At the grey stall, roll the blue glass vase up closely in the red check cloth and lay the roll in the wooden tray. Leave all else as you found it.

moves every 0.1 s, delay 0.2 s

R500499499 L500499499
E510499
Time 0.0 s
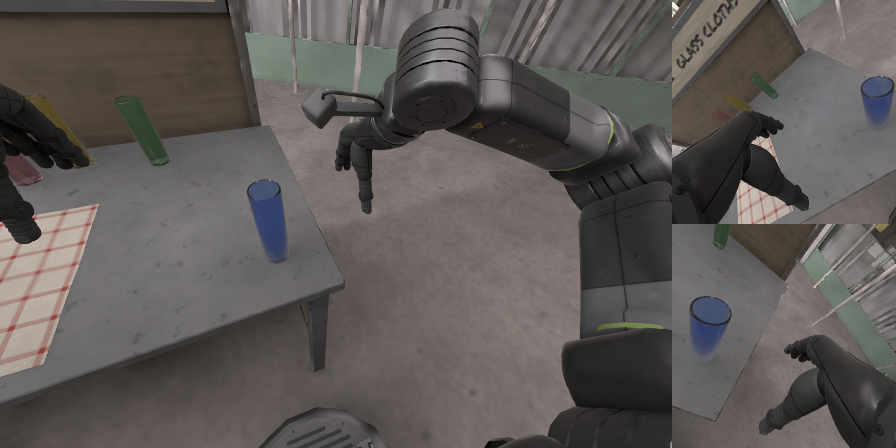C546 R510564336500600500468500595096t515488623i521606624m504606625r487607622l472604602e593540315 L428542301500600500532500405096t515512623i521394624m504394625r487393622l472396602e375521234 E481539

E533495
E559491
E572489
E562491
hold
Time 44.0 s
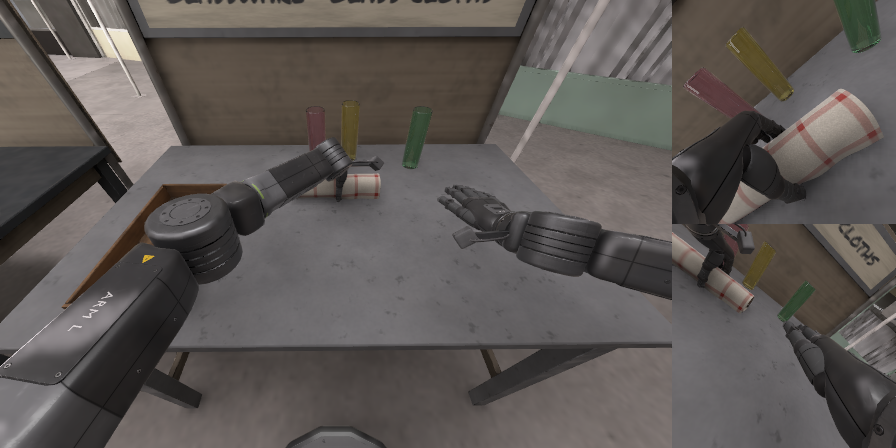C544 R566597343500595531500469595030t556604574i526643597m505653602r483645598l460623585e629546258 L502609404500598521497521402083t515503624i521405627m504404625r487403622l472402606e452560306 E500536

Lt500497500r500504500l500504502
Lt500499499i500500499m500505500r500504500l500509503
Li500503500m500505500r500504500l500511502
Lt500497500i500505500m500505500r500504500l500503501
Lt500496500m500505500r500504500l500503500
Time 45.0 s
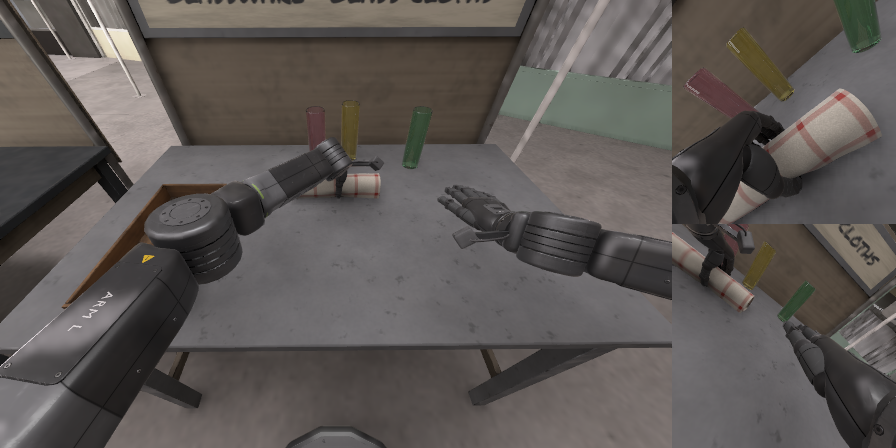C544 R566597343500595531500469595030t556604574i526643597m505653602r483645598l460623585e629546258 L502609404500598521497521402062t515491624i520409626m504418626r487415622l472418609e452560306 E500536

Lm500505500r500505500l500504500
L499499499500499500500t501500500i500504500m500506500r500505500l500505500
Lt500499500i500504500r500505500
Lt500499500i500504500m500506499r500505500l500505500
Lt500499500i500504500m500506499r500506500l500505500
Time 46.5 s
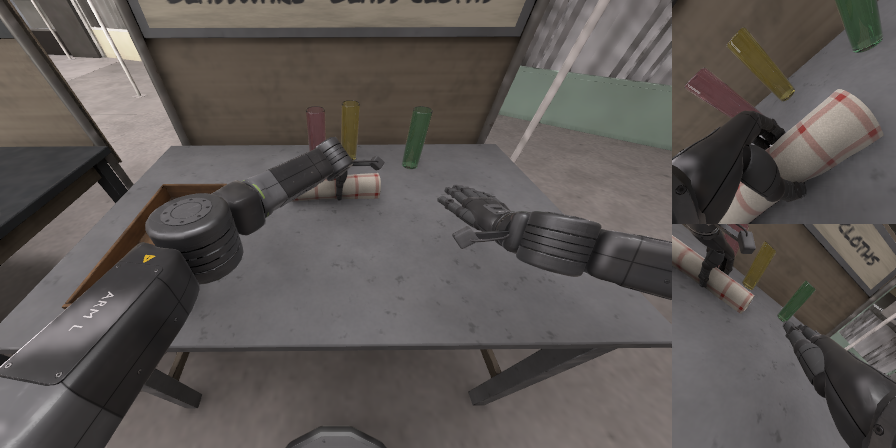C544 R566597343500595531500469595030t556604574i526643597m505653602r483645598l460623585e629546258 L502609404500598521498521402057t517499624i521426626m503429626r487431622l472434610e453560306 E500536

Lt498493500i500504499m500502499r501503499l501499499
Lt498479500i499510497m500506498r501504499
Lt499467497i499517495m500509497r501505498l501501500
Lt500461496i499520495m500511497r500506498
Lt500461495
Lr500505499
Li500520495
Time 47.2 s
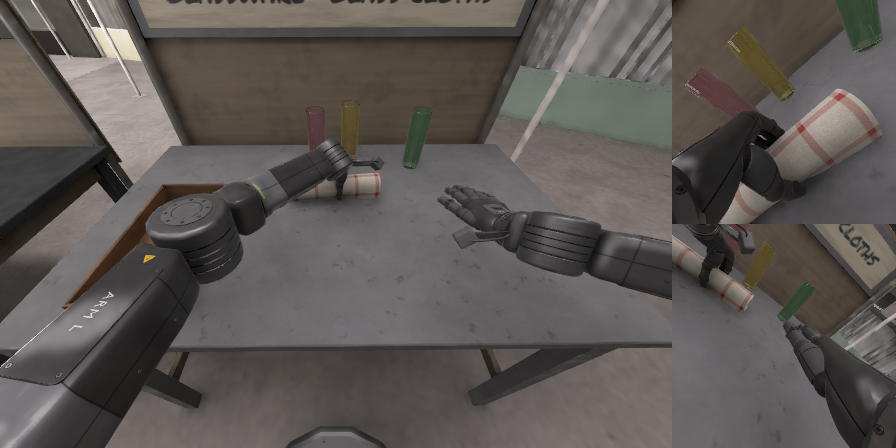C544 R566597343500595531500469595030t556604574i526643597m505653602r483645598l460623585e629546258 L502609404500598521498521402055t518498624i521427625m504429625r487431622l472433609e453560306 E500536

Li500521494m501512496
Lt500462494
L498496499
L496484497
L492470496e486483503
L488460494500499500500e482477502
L484459491500497500500i499522494e480479501
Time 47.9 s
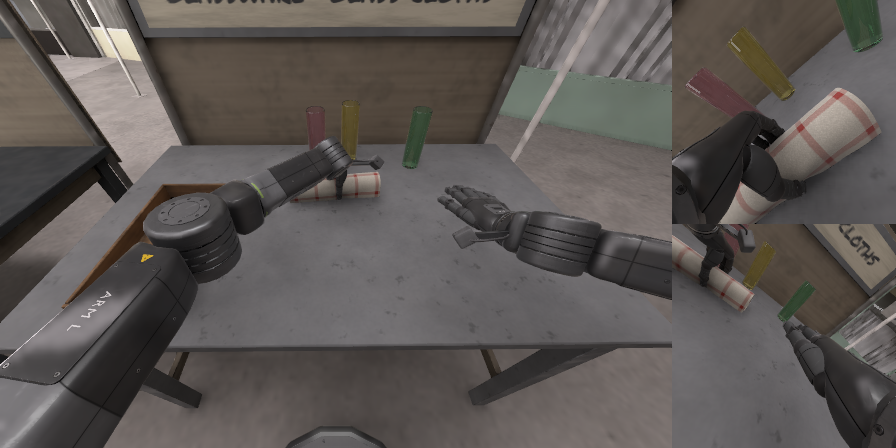C544 R566597343500595531500469595030t556604574i526643597m505653602r483645598l460623585e629546257 L501607403500598520498520402054t518497624i521427626m504429626r487431622l472433609e451559306 E500536

L475466487499492499500m500513496e473483499
L465475483498486498500e468486498
L458485481498483498500t499462494e466490497
L457490480498482498500m501513496e469493496
L457492479497481498500e472495495
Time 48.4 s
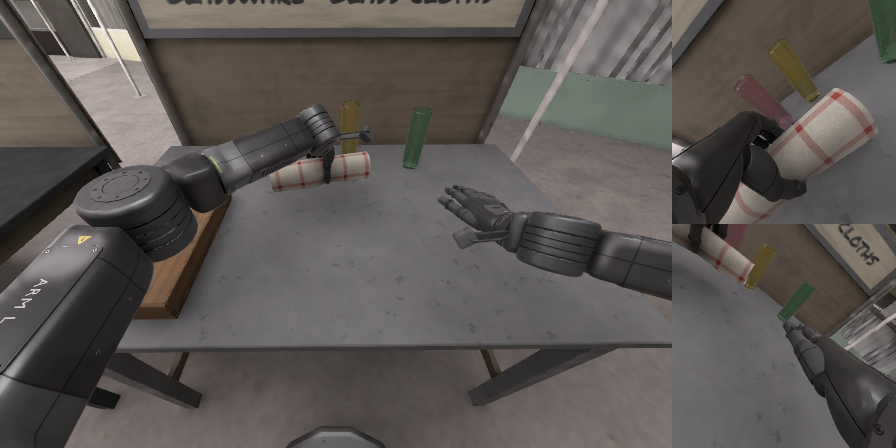C544 R566597343500595531500469595030t556604574i526643597m505653602r483645598l460623585e629546258 L490590398499598520510520402054t519496624i521427626m503429626r487431622l472433609e437549307 E500536

L458492479497481498500e475495495
L457493480497480498500e477495494
L457493480497480498500r501506498e477496493
L456494480497481498500e477497492
L456496479497481498500e477498491
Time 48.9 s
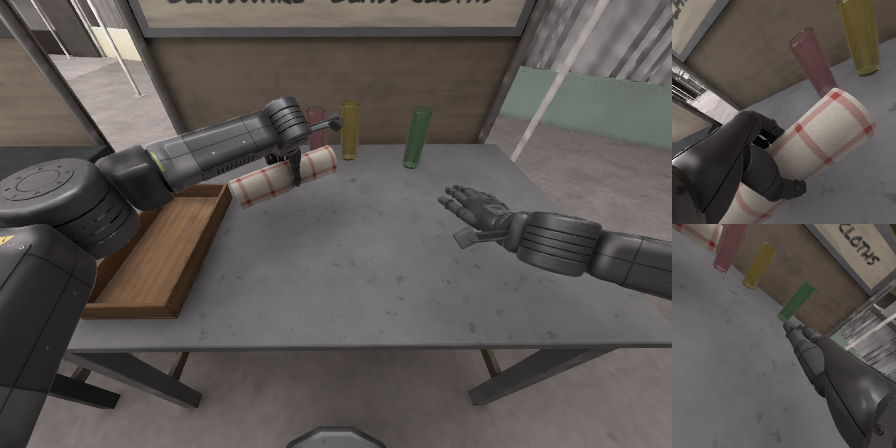C544 R566597343500595531500469595030t556604574i526643597m505653602r483645598l460623585e630546257 L468587388497599515543515411054t519496624i521427626m504429626r487431622l473433609e421546304 E500536

L455496479498481498500e476498490
L455498479498481498500e477500490
L454499479497481498500e477501489
L454499479497481498500e479501489
L454501479497481498500r501505498e479502488
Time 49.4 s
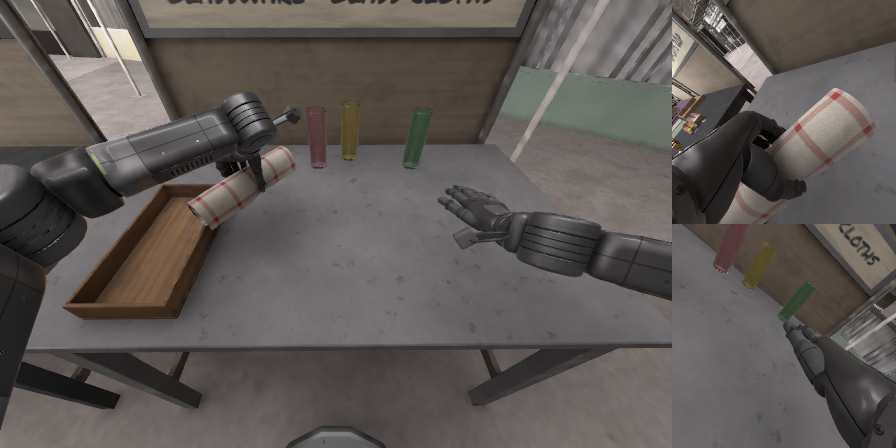C544 R566597343500595531500469595030t556604574i526643597m505653602r483645598l460623585e630546258 L444585377496599510572510431054t519496624i521427626m504429626r487431622l473433609e407545299 E500536

L454501478497481498500e479502487
L454502478497481498500e480502487
L453501478498480498500r500505499e480502485
L454501478498481498500r500504499e481502485
L456501479497482498500e484502487
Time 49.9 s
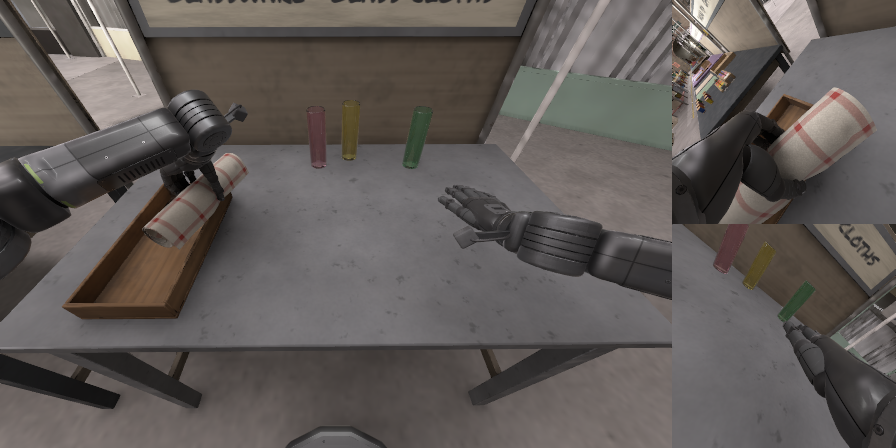C544 R566596343500595531500469595030t556604574i526643597m505653602r483645598l460623585e630546257 L420587366498600504592504460053t519496624i521427626m504428626r488430622l473432609e395546292 E500536

L465502483498485499500r501505499e488502490
L475500488499489499500t499462494i499523494m500514496e491498491
L487499493499495500500e496496496
hold
hold
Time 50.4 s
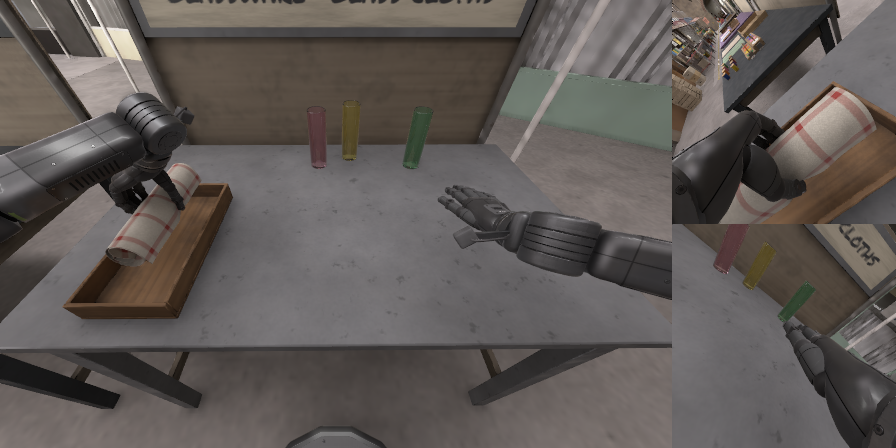C544 R566597343500595531500469595030t556604574i526643597m505653602r483645598l460623585e630546258 L400589357500600501599500489053t519496624i521427626m504428626r487430622l473432609e387547284 E500536

L501496499500500500500t499461494
L500497499
hold
hold
hold
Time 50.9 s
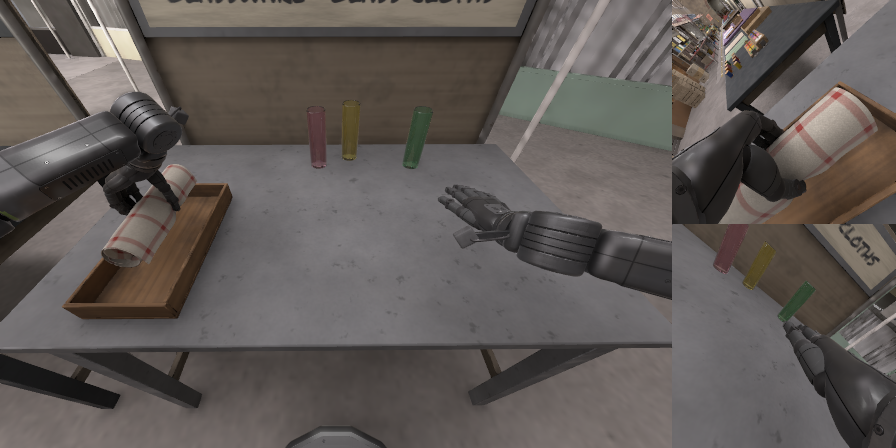C544 R566596343500595531500469595030t556604574i526643597m505653602r483645598l460623585e630546258 L398588356500600500600500490053t519496624i520427626m503429626r488430622l473432609e386546284 E500536

hold
L500510499
L499524499
L498531499
L499528499
L500524499
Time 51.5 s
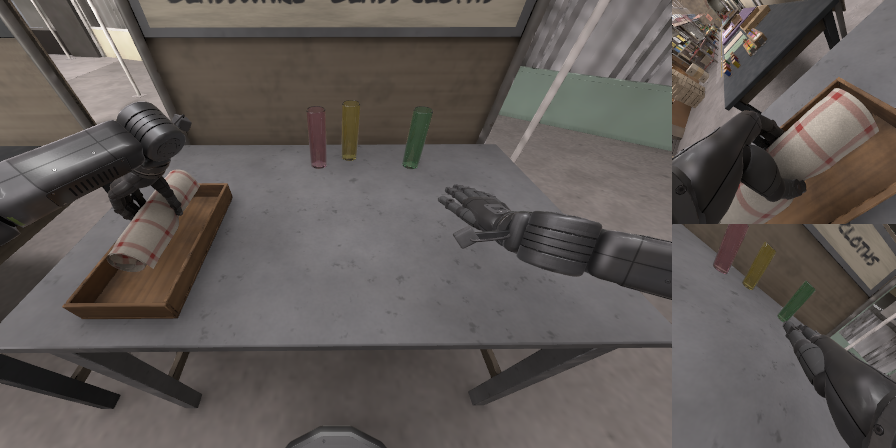C544 R566596343500595531500469595030t556604574i526643597m505653602r483645598l460623585e630546258 L398594356500600500599500490053t519496624i520427626m503429626r488430622l473432609e386548284 E500536

L500519499
L500512499
L501507499
L501502499
hold
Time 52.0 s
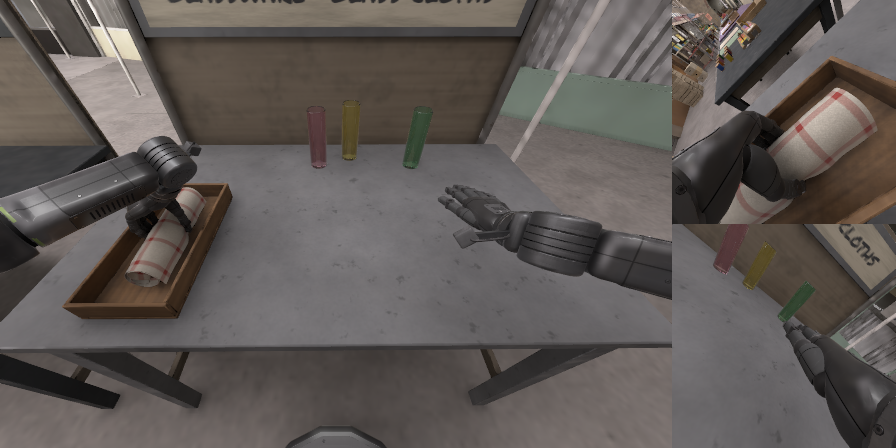C544 R566596343500595531500469595030t556604574i526643597m505653602r483645598l460623585e630546258 L398607356500600500600500490053t519496624i520427626m503429626r488430622l473432609e386554284 E500536

hold
L501501499t499462494l500502500
L502501499t498472498i500513498m501505498r500498500l499495501e501497501
L503500499t497491501i501493501m501489500r500486501l499481500
L504500499t497504500i501480499m501479499r500481501l498476498
L503500498t497508500i501480499m500478499r500483500l499479497
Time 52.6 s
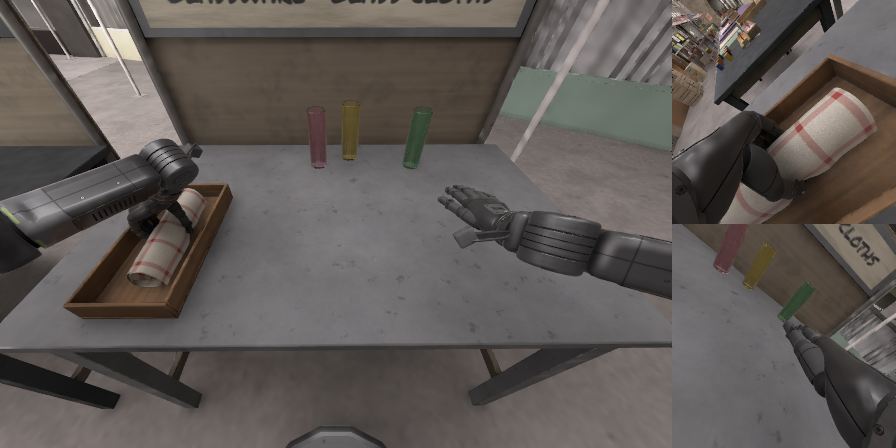C544 R566597343500595531500469595030t556604574i526643597m505653602r483645598l460623585e630546258 L398607357500600500600500490053t519496624i520427626m503428626r488430622l473432610e386554284 E500536

L502499498t498511500i500483498r500486498l501488497
L502498498t499505500i500494499m500494499
L502496499t500502500i500498500m500498500r500494499l501497499
L502485499t500502500i500499500m500498500r500495500l500497499
L501472499
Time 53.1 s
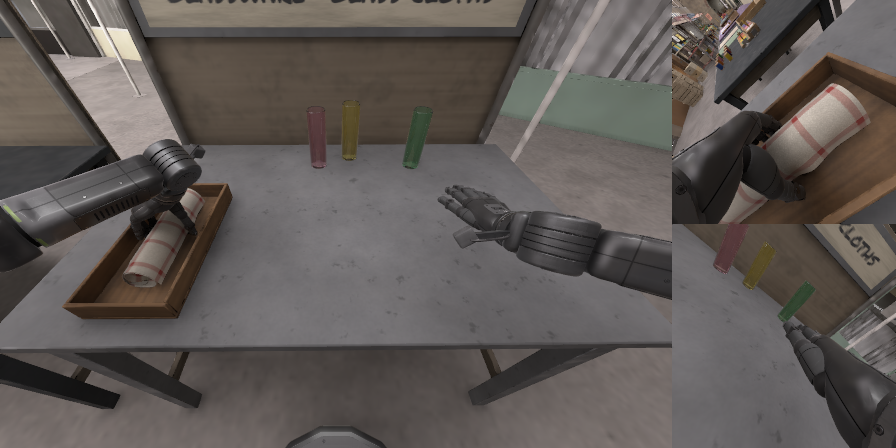C544 R566597343500595531500469595030t556604574i526643597m505653602r483645598l460623585e630546258 L400607356500600500600500490084t515502625i521403625m504404625r487406622l472405607e386554284 E500536

L501464498r500498500
L502461497501502500500
L508459494501506501500e497477495
L514458490502509502500e497467493
L521458485503513503500e496461489
